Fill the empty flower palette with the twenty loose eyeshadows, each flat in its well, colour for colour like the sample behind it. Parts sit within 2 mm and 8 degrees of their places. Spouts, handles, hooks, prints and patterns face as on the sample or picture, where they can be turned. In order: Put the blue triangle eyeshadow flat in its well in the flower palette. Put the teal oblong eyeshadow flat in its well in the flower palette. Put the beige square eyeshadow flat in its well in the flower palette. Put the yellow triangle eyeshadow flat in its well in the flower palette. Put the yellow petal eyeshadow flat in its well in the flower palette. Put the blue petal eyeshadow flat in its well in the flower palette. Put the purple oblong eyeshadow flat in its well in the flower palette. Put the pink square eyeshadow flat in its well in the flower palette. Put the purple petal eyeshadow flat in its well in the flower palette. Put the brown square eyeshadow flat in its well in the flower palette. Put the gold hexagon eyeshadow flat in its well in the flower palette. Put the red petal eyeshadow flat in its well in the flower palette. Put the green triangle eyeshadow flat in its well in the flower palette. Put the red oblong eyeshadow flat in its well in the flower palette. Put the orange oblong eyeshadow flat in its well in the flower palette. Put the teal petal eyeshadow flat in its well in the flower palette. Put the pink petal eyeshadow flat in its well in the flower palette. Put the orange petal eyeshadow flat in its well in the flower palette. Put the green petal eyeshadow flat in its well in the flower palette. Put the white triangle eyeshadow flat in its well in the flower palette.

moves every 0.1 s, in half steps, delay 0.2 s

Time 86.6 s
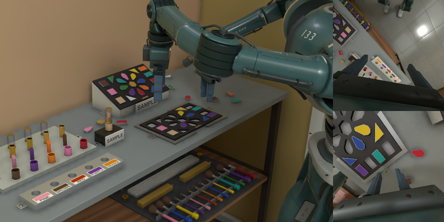C525 R550702714500600500457500590038e615609716 L504643581500600499495499400110e534591513

R530516559500484500500
R520518536500486500500
R509514515
hold
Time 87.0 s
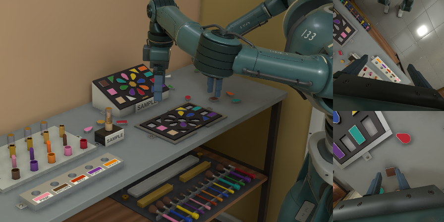C525 R556705727500600500447500585038e616605716 L504643581500600499495499400110e534591513

R500500500
hold
R500502500
R498516500
R498528500500500500497
R498524500
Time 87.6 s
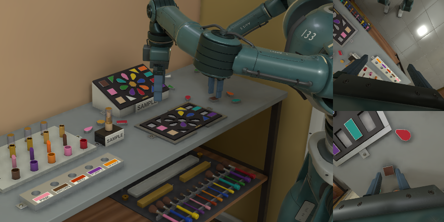C525 R557707727500600500446500584038e616606716 L504643581500600499495499400110e534591513

R500510500500500500497
hold
R500500500500500500497
hold
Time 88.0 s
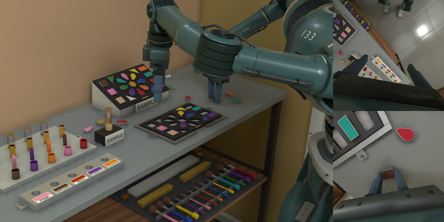C525 R556710727500600499446500584032e615609716 L504643581500600499495499400110e534591513

R500500500500500500497
hold
R500498500
R500486500
R498472500
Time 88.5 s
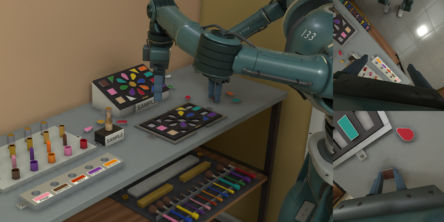C525 R556710727500600499446500584029e615609716 L504643581500600499495499400110e534591513

R490468491502496500497
R481474477500494500500
R461482457500492498500
R444488438500492500500
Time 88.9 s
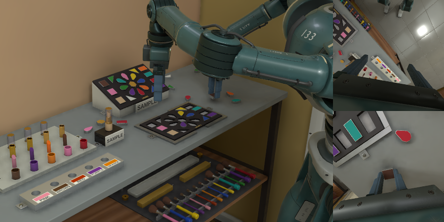C525 R555705726499600500445500583029e616606716 L504643581500600499495499400110e534591513

R431494424500490500500
R427496421500490500500
R426500419500490500500
R426500417500490500500
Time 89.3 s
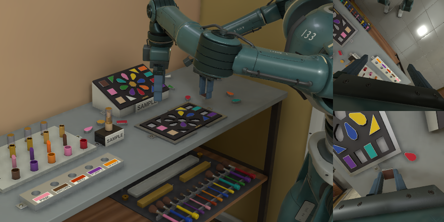C525 R543702713500600500440500580029e611620714 L504643581500600499495499400110e534591513

R426500419500490500500
R426500419500492500500
R426500419500492500500
R426500417500490500500
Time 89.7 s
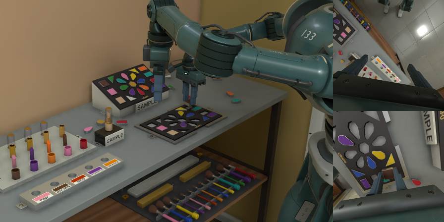C525 R525702694500600500434500575029e598636708 L504643581500600499495499400110e534591513

R428500418500490500500
R428500419500490502500
R429502424500490502500
R435506430500490500500
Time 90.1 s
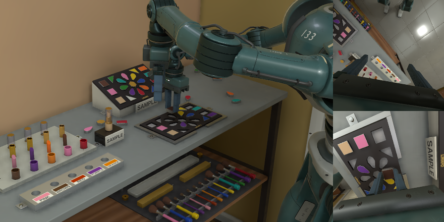C525 R510702677500600500429500570029e582645697 L504643581500600499495499400110e534591513

R454512447500492500500
R472514466500494500500
R487516486500496502500
R495512497500498502500
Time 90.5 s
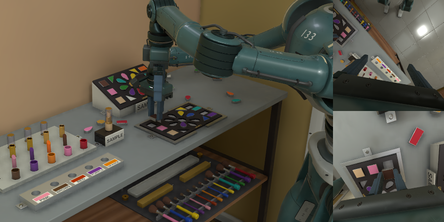C525 R500704666500600500425500566029e571647688 L504643581500600499495499400110e534591513

R500510500
hold
hold
hold
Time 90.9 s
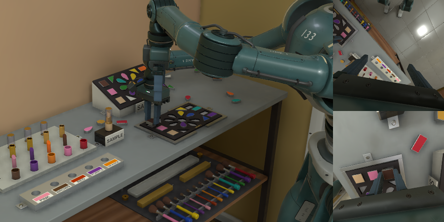C525 R499706665500600500424500565029e570648687 L504643581500600499495499400110e534591513

R499502504
R499504504
R499506504
R500506500
R500508500
